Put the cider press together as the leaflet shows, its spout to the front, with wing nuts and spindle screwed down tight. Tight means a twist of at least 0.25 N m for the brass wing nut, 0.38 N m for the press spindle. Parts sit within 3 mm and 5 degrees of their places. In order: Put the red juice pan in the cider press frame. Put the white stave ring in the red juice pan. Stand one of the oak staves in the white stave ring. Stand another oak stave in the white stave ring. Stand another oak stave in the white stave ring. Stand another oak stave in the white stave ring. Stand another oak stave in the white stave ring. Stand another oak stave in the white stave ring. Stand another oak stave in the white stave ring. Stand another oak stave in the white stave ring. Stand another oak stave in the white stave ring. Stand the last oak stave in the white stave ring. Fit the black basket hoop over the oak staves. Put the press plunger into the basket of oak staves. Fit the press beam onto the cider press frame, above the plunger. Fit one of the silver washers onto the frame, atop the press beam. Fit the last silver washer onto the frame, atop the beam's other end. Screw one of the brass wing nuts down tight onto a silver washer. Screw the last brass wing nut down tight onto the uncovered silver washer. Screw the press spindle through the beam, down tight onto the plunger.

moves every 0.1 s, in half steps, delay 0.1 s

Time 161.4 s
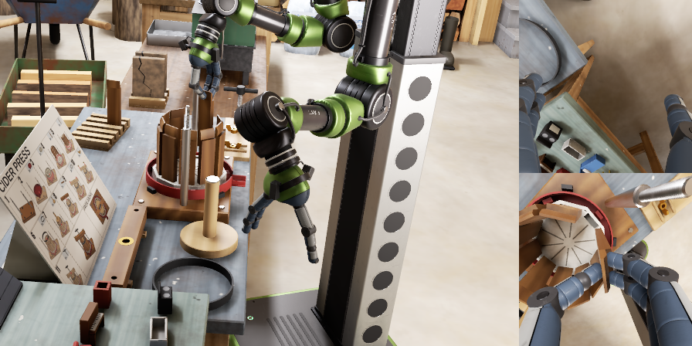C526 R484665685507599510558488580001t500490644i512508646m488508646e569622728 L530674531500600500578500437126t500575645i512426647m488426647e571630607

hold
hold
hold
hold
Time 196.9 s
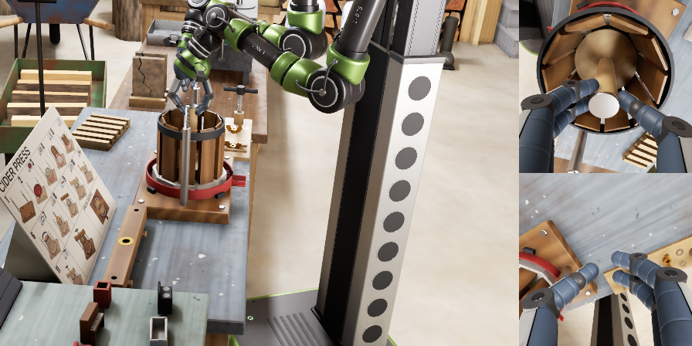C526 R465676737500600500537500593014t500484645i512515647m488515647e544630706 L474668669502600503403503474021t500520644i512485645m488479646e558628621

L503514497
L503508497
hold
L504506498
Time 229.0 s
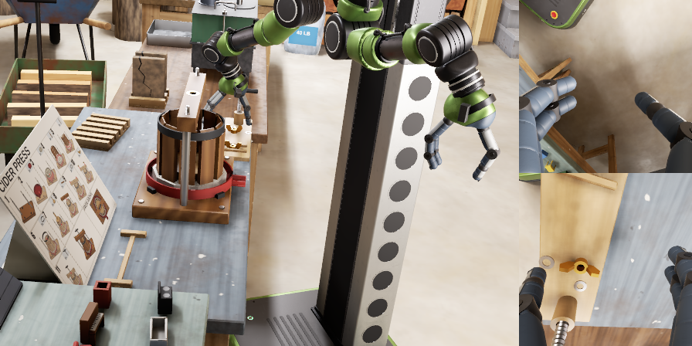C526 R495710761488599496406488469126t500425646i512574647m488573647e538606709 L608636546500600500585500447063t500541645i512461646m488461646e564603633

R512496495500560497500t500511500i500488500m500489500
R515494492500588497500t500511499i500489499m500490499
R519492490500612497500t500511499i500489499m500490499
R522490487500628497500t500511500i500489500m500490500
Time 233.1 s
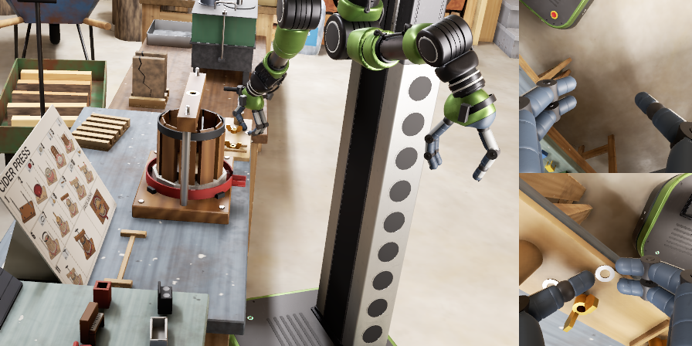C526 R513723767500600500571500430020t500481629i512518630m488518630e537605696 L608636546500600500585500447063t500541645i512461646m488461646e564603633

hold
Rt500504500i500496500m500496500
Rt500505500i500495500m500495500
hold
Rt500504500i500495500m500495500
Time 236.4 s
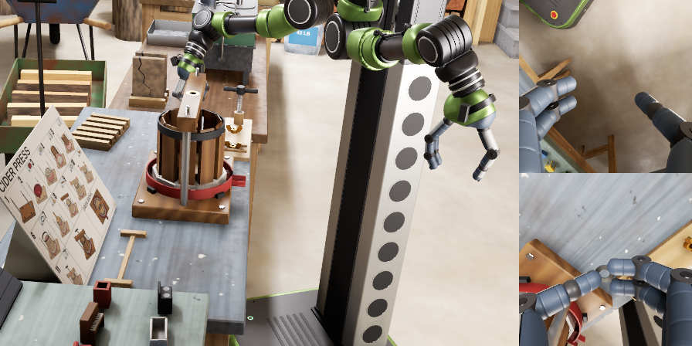C526 R465688732503600500554499584006t500487629i512510630m488511630e545605707 L608636546500600500585500447063t500541645i512461646m488461646e564603633

R465422368497438503500
R475422366497442503500
R483424365497446503500
R490424366497448503500
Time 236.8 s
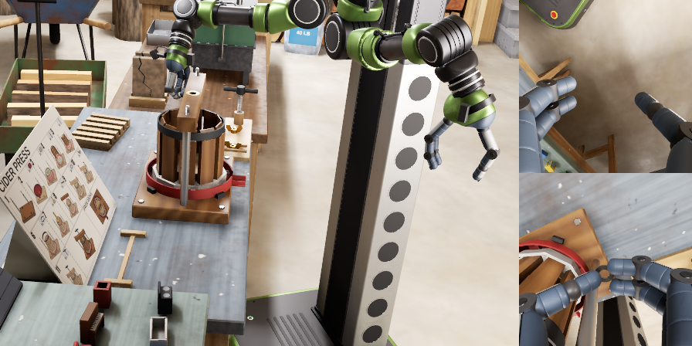C526 R460675710502600501522499598006t500487629i512510630m488511630e546605711 L608636546500600500585500447063t500541645i512461646m488461646e564603633

R499426365496452502500
R506428366497454500500
R513430367497456500500
R519434369497456500500
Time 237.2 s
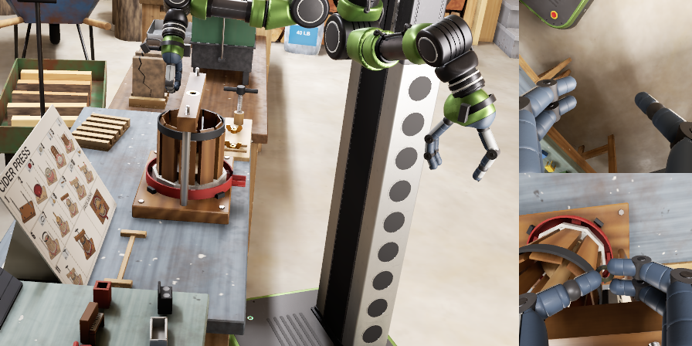C526 R459665691501600501497499600006t500487629i512510630m488511630e544606713 L608636546500600500585500447063t500541645i512461646m488461646e564603633

R526436370497458500500
R535436365497458500500
R542438357496456499500
R548442350497454497500
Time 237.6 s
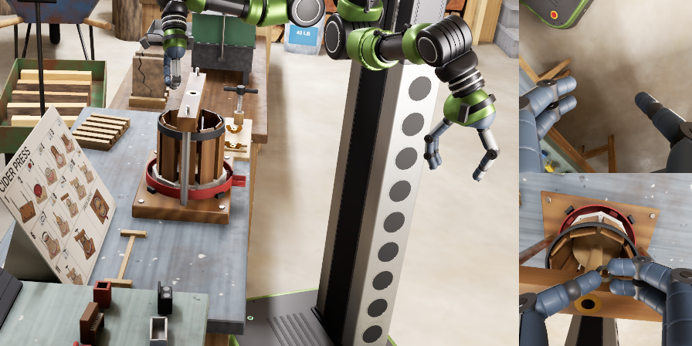C526 R463653667499600501470499596006t500487629i512510630m488511630e537606714 L608636546500600500585500447063t500541645i512461646m488461646e564603633

R551452347497454497500
R549474358498456499500
R544498377498462499500
R532518412498474499500
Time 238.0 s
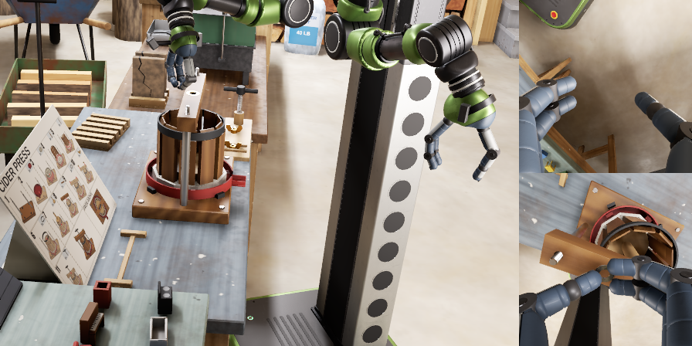C526 R471646643500600501447499585006t500487629i512510630m488511630e528606708 L608636546500600500585500447063t500541645i512461646m488461646e564603633

R521526447496484499500
R511522475
hold
Rt500504498i500499500m500499500
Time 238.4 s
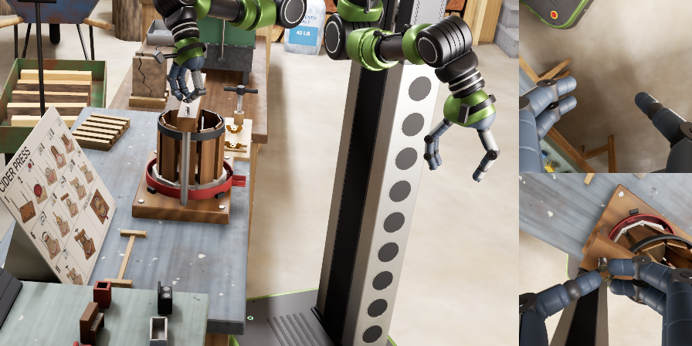C526 R474650634500600501439500580006t500487629i512510630m488511630e527606706 L608636546500600500585500447063t500541645i512461646m488461646e564603633

hold
hold
R502502501497500500500
R503502503
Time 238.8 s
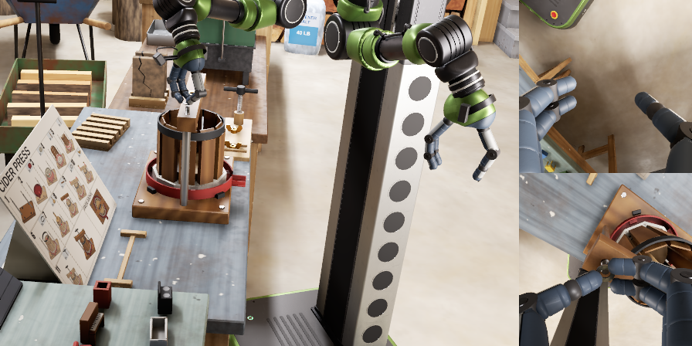C526 R474650634500600500439500579006t500488629i512511631m488511631e527606706 L608636546500600500585500447063t500541645i512461646m488461646e564603633

R503504505496500502500
R503506505497500500500
R503506503
R502506501
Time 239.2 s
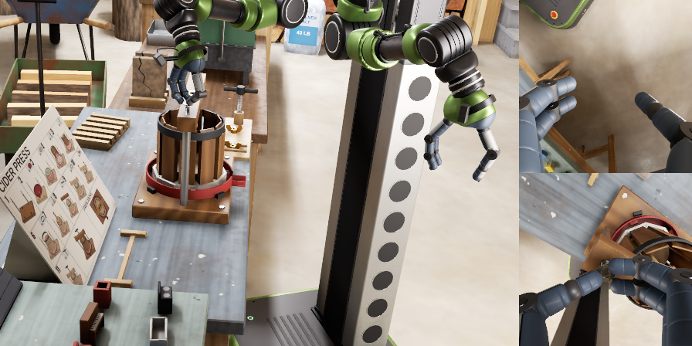C526 R474651634500600498439501579006t500488629i512511631m488512631e528606707 L608636546500600500585500447063t500541645i512461646m488461646e564603633

R502506501
hold
R502502501
hold
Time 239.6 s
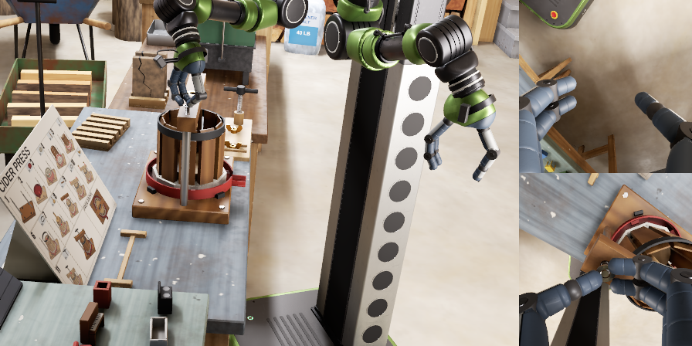C526 R475652634500600498439502579006t500488629i512511631m488512631e528606707 L608636546500600500585500447063t500541645i512461646m488461646e564603633

hold
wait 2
R502502501t500502498i500497498m500497498
R502506501
R502510501
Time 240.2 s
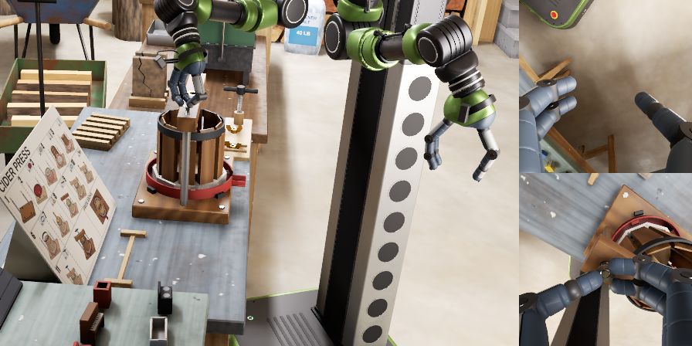C526 R475653634500600498439502579006t500488628i512511631m488511631e528606707 L608636546500600500585500447063t500541645i512461646m488461646e564603633

R502510501
R502510501
R502510501
R500512503
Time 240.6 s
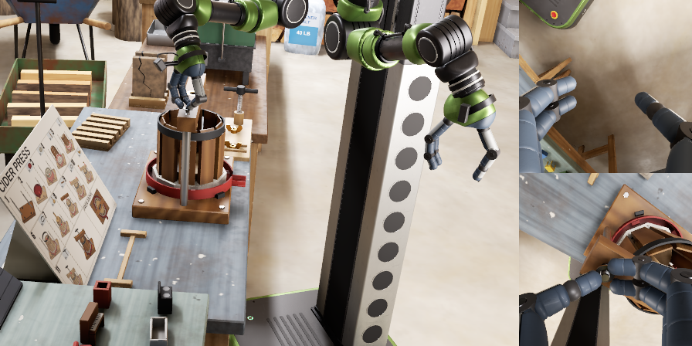C526 R475654634500600498439502579006t500488628i512511630m488511630e528606707 L608636546500600500585500447063t500541645i512461646m488461646e564603633

R500512503
hold
hold
hold
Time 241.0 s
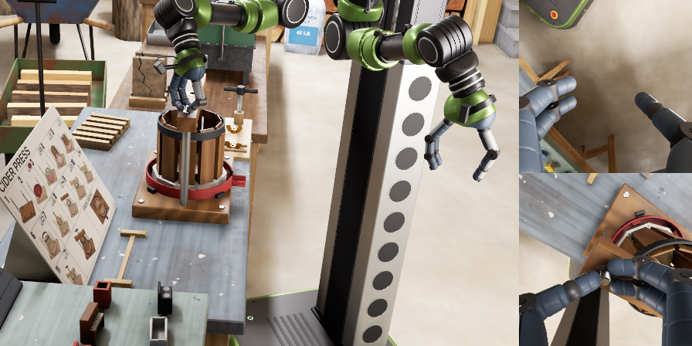C526 R475656634500600498439502579006t500487628i512511630m488511630e528606707 L608636546500600500585500447063t500541645i512461646m488461646e564603633

hold
Rt500502500i500499500m500499500
R500498500t500501500i500501500m500501500
R502494501t500498500i500502500m500502500
R502488501t500497500i500503500m500503500
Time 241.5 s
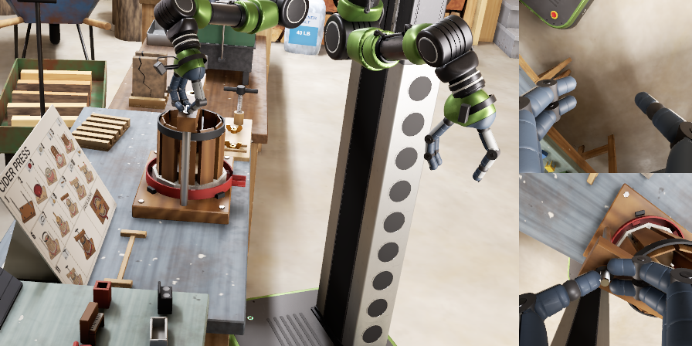C526 R475656634500600498439502579006t500487629i512511630m488511630e528606707 L608636546500600500585500447063t500541645i512461646m488461646e564603633

R500478503t500496500i500504500m500504500
R500466503t500496500i500506500m500505500
R502456501
R502450501m500503500
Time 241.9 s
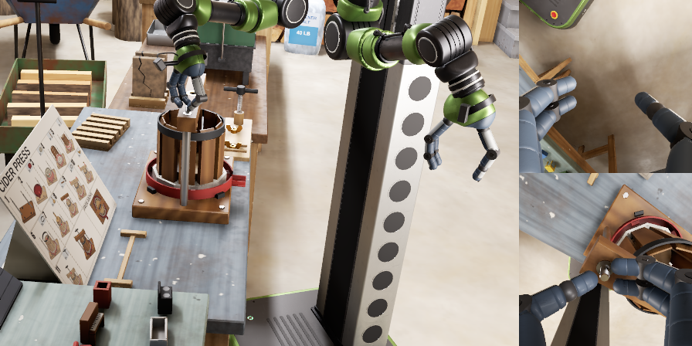C526 R474653634500600498439502579014t500483629i512515630m488515630e528606707 L608636546500600500585500447063t500541645i512461646m488461646e564603633

R502456501t500499501
R502466501
R502480501
hold
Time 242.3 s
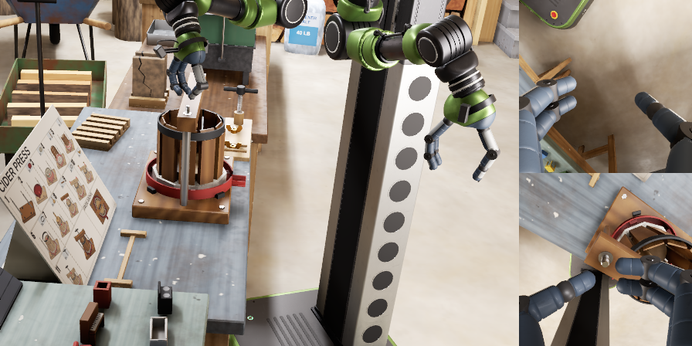C526 R474646634500600498439502579019t500481629i512518630m488518630e527606706 L608636546500600500585500447063t500541645i512461646m488461646e564603633

hold
hold
R500500516500506500500t500496500i500504500m500504500
R497502534500512500500t500487500i500513500m500513500
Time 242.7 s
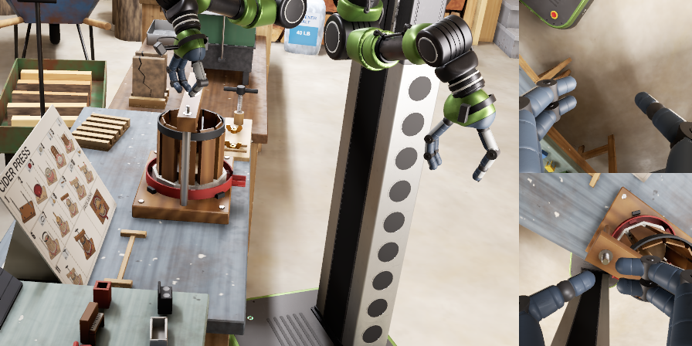C526 R474645635500600498440502580021t500481630i512519630m488519630e527606706 L608636546500600500585500447063t500541645i512461646m488461646e564603633

R490502568502524501500t500479509i500520509m500520509
R485502595502534501500t500479515i500524516m500524516
R484506612503540500500t500473514i500525514m500525514
R482508618504544498500t500477507i500527507m500527507
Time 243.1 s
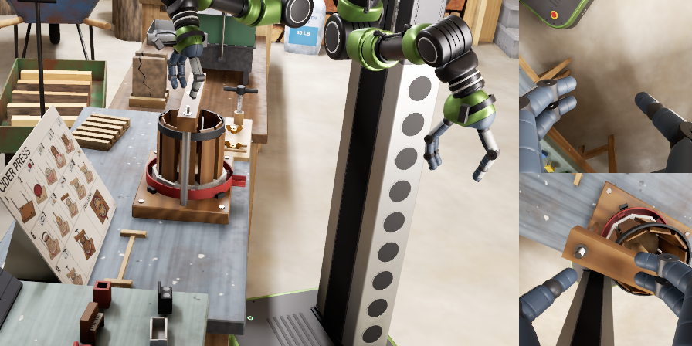C526 R472645648500600498454501589074t500454643i512546645m488546645e534606712 L608636546500600500585500447063t500541645i512461646m488461646e564603633

R478510625506548500500t500472502i500527502m500527502
R476512634506552500500t500479500i500516501m500516501
R475512636507552498500i500511499m500511499
R476514634508552496500
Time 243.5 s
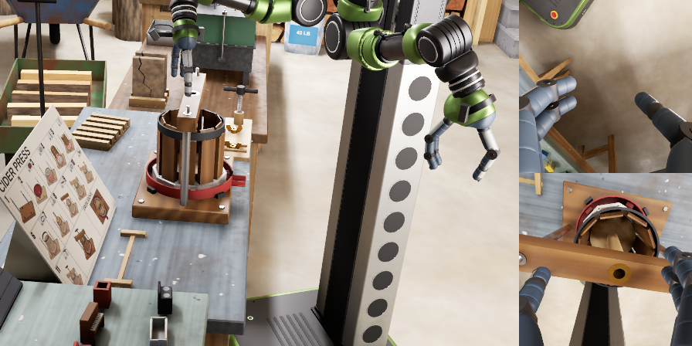C526 R468647666501600500477500597126t500427645i512570647m488570647e541606716 L608636546500600500585500447063t500541645i512461646m488461646e564603633

R475514626508548496500
R479518618508544496500
R480522614507542495500
R484526612506542492500
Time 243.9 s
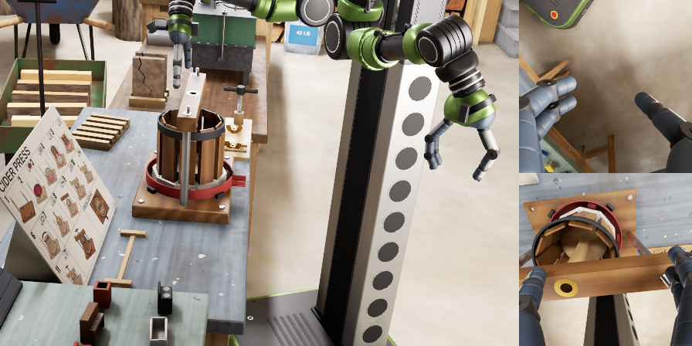C526 R464650689504600503507497600126t500425645i512574646m488574646e548605714 L608636546500600500585500447063t500541645i512461646m488461646e564603633

R487532612505544491500
R490538612505544491500
R496544610505544491500
R503550608503546490500
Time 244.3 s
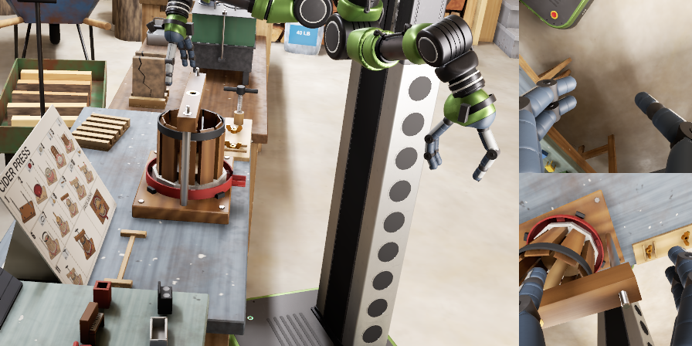C526 R462656707510599503531494595126t500425645i512574646m488574646e547605711 L608636546500600500585500447063t500541645i512461646m488461646e564603633

R512558612501550490500
R519566620501556490500
R529572624499562492500
R539576622499568492500
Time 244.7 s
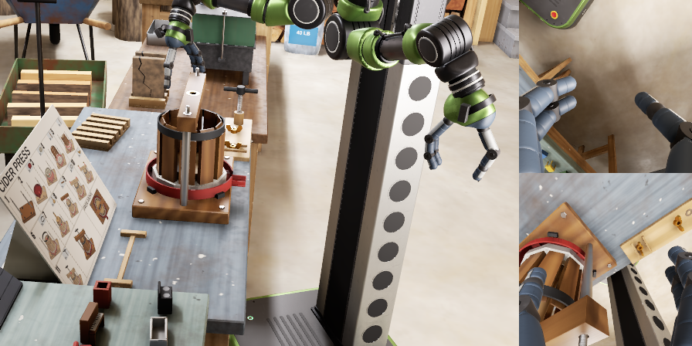C526 R465666726517599498558492581126t500425645i512574646m488574646e545605708 L608636546500600500585500447063t500541645i512461646m488461646e564603633

R551576616498572493500
R560574611500574494500
R568570602500576497500
R576568593500578497500
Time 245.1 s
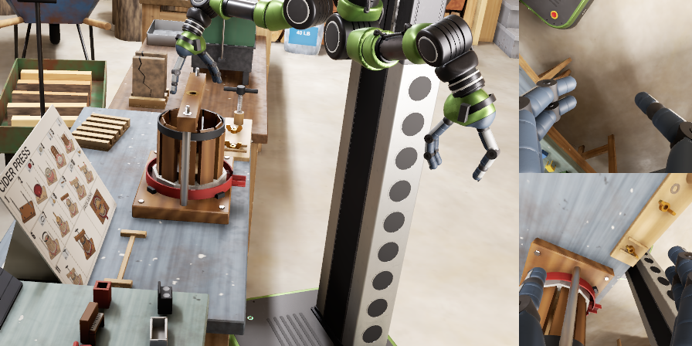C526 R474678744517598489586491551126t500425645i512574646m488574646e543605704 L608636546500600500585500447063t500541645i512461646m488461646e564603633

R582564580500580500500
R585560569502582501500
R587554552504582501500
R586548541509582502500
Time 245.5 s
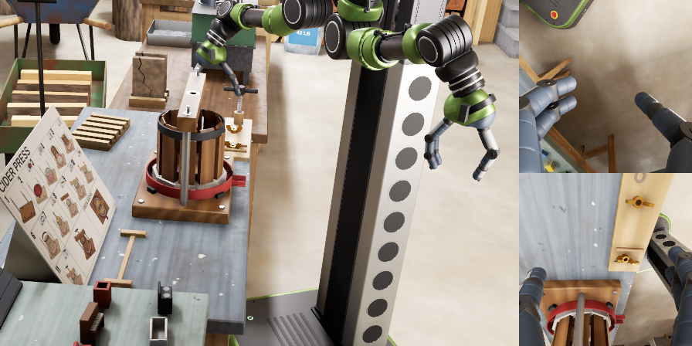C526 R485687755511598482599491513126t500425645i512574646m488574646e543605700 L608636546500600500585500447063t500541645i512461646m488461646e564603633

R583544528514586499500
R582546517515590494500
R580550510516596490500
R576556506516598484500
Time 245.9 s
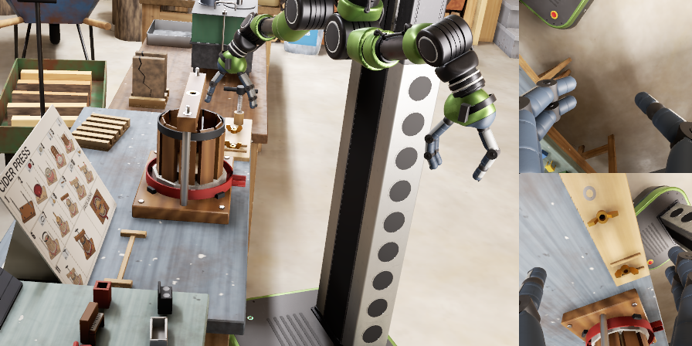C526 R500696760503599485590491458126t500425645i512574646m488574646e543603689 L608636546500600500585500447063t500541645i512461646m488461646e564603633

R566566503514592483500
R551572501511580483500
R531568500509556486500
R517558501506532492500
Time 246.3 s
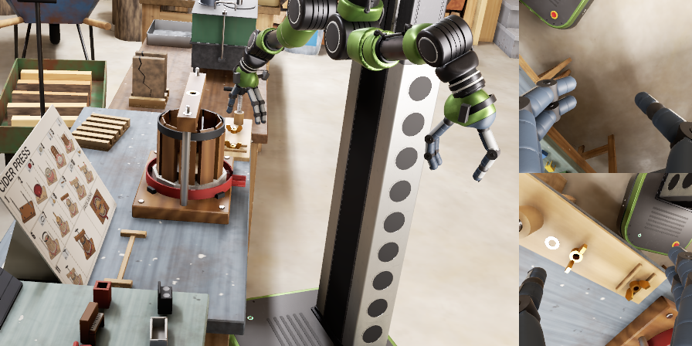C526 R510707760506599488560487421126t500425645i512574646m488574646e545602686 L608636546500600500585500447063t500541645i512461646m488461646e564603633

R506538502504514495500
R502520501503506497500
hold
hold
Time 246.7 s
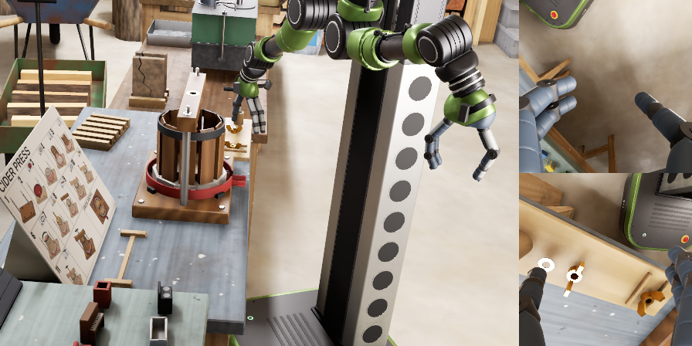C526 R510712760507599489554487417126t500425645i512574646m488574646e545602689 L608636546500600500585500447063t500541645i512461646m488461646e564603633

hold
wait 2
R502504501
R502508501
R502510501
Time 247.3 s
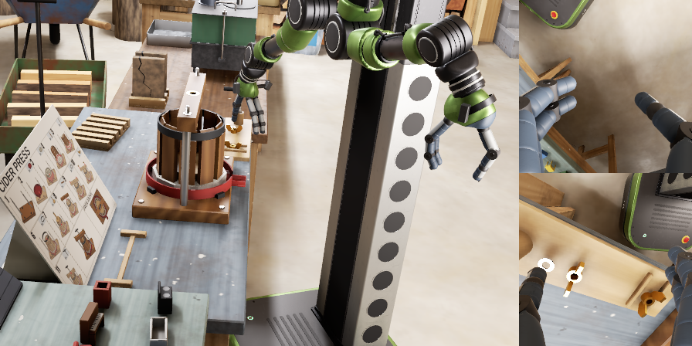C526 R510712760507599490554488417126t500425645i512574646m488574646e545603689 L608636546500600500585500447063t500541645i512461646m488461646e564603633

R500510500
R500510500
R500510500
R500510500
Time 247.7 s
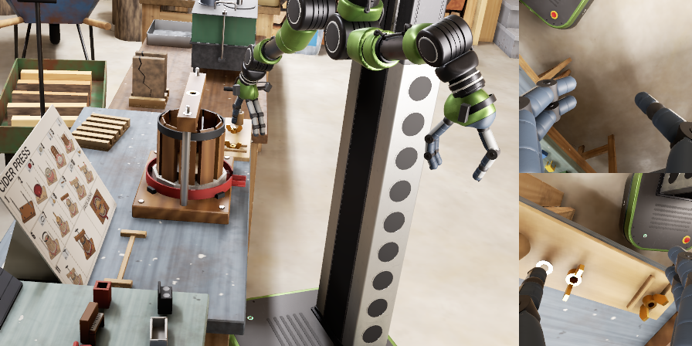C526 R510714760507599490554487417126t500425645i512574646m488574646e544603690 L608636546500600500585500447063t500541645i512461646m488461646e564603633

R500512500
R500512500
R502510501
R502510501
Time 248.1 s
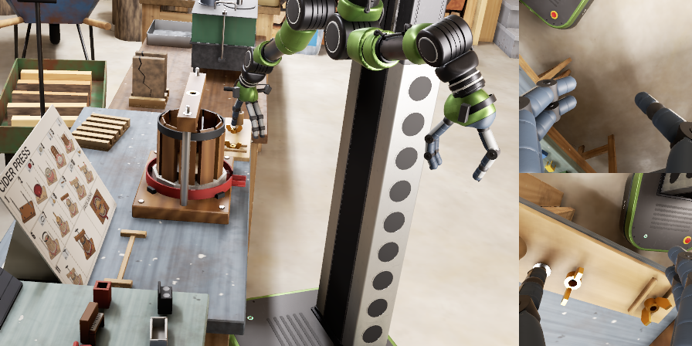C526 R510716760507599490554488417126t500425645i512574646m488574646e544603691 L608636546500600500585500447063t500541645i512461646m488461646e564603633

R500510500
R500510500
hold
R500500500
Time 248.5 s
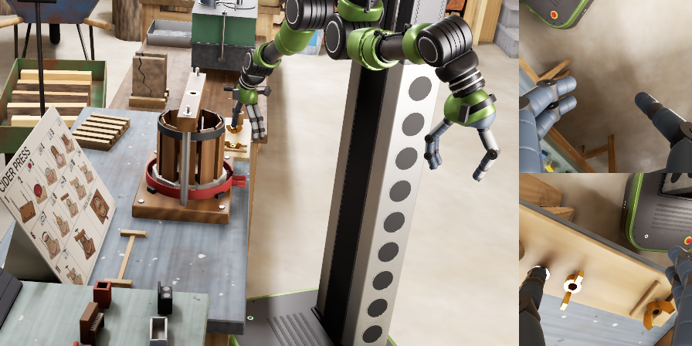C526 R510717760507599490554488417126t500425645i512574646m488574646e543603692 L608636546500600500585500447063t500541645i512461646m488461646e564603633

hold
hold
hold
hold
